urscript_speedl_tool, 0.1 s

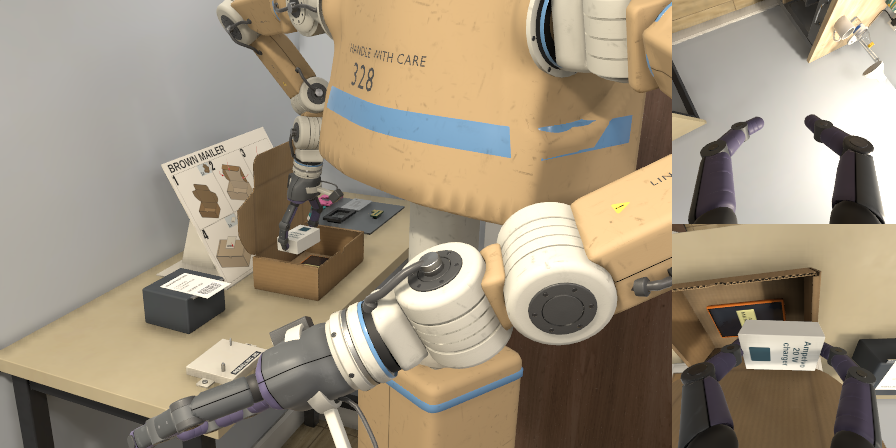R -83 547 1468, -15 98 12, -55 2 -84, 77, tips 0 -50 146, 0 44 147. L -126 335 476, -88 47 4, -29 -48 -83, 47, tips 0 33 146, 0 -32 147. Base. Camera 666, 0 33 94, 100 0 0

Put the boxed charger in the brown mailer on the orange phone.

speedl(in_tool([-0.042, -0.250, 0.045, -0.16, -0.03, -0.47]), a=5) # right
rq_move(129) # right
set_thumb([0.000, 0.000, 0.000]) # right
set_index([0.000, 0.000, 0.000]) # right
speedl(in_tool([-0.004, -0.003, 0.000, 0.00, 0.00, 0.00]), a=5) # left
rq_move(159) # left
set_thumb([0.000, 0.000, 0.000]) # left
set_index([0.000, 0.000, 0.000]) # left
set_base([0.000, 0.000, 0.00])
